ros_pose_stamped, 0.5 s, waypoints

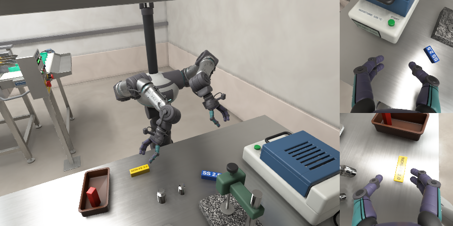R 472 -203 71, 18 -65 -73, -97 -25 -2, 45, tips 0 -28 96, 8 28 97, -8 28 97. L 491 97 139, 59 24 -77, 38 -93 0, 40, tips 0 26 96, 8 -25 97, -8 -25 97. Camera 1044 -317 593, -80 30 -52, 38 92 -6
right_pose: {position: {x: 0.4723, y: -0.2032, z: 0.0707}, orientation: {x: 0.734, y: -0.573, z: 0.293, w: 0.217}}
right_gripper: {position: 0.0448}
right_thumb: {thumb_x: 0.0000, thumb_y: -0.0284, thumb_z: 0.0964}
right_index: {index_x: 0.0076, index_y: 0.0277, index_z: 0.0970}
right_middle: {middle_x: -0.0076, middle_y: 0.0277, middle_z: 0.0970}
left_pose: {position: {x: 0.4909, y: 0.0975, z: 0.1390}, orientation: {x: -0.923, y: -0.179, z: -0.333, w: 0.067}}
left_gripper: {position: 0.0400}
left_thumb: {thumb_x: 0.0000, thumb_y: 0.0260, thumb_z: 0.0960}
left_index: {index_x: 0.0076, index_y: -0.0253, index_z: 0.0972}
left_middle: {middle_x: -0.0076, middle_y: -0.0253, middle_z: 0.0967}

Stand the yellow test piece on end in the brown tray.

right_pose: {position: {x: 0.4712, y: -0.2006, z: 0.0567}, orientation: {x: 0.720, y: -0.602, z: 0.265, w: 0.221}}
right_gripper: {position: 0.0455}
right_thumb: {thumb_x: 0.0000, thumb_y: -0.0286, thumb_z: 0.0964}
right_index: {index_x: 0.0076, index_y: 0.0279, index_z: 0.0970}
right_middle: {middle_x: -0.0076, middle_y: 0.0279, middle_z: 0.0970}
left_pose: {position: {x: 0.4909, y: 0.0967, z: 0.1394}, orientation: {x: -0.923, y: -0.179, z: -0.333, w: 0.067}}
left_gripper: {position: 0.0403}
left_thumb: {thumb_x: 0.0000, thumb_y: 0.0264, thumb_z: 0.0960}
left_index: {index_x: 0.0076, index_y: -0.0256, index_z: 0.0972}
left_middle: {middle_x: -0.0076, middle_y: -0.0251, middle_z: 0.0964}
